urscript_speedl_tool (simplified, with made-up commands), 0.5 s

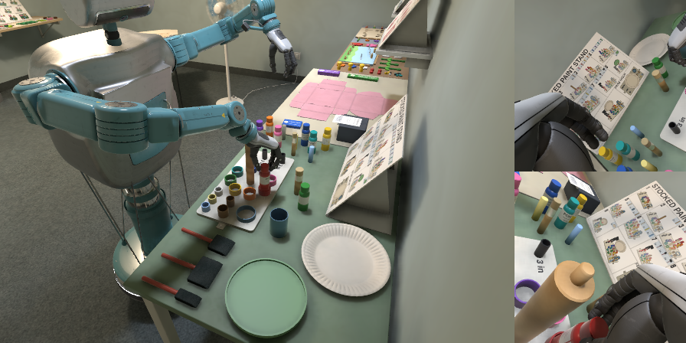R 19 540 735, -1 100 -1, 96 1 27, 20, tips 15 27 124, 21 62 126, 4 62 125. L 81 347 1054, 0 100 0, -72 0 69, 43, tips 15 -18 124, 21 -76 126, 4 -77 125. Base. Camera 1419, -1 61 79, 100 1 0

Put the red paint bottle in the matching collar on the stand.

right: speedl(in_tool([0.000, 0.000, 0.026, 0.00, 0.00, 0.00]), a=5)
right: rq_move(239)
right: set_thumb([-0.001, -0.006, 0.001])
right: set_index([0.001, 0.005, 0.001])
right: set_middle([0.000, 0.000, 0.000])
left: speedl(in_tool([0.000, 0.000, -0.001, 0.00, 0.00, 0.00]), a=5)
left: rq_move(140)
left: set_thumb([0.000, 0.000, 0.000])
left: set_index([0.000, 0.000, 0.000])
left: set_middle([0.000, 0.000, 0.000])
set_base([0.000, 0.000, 0.000])
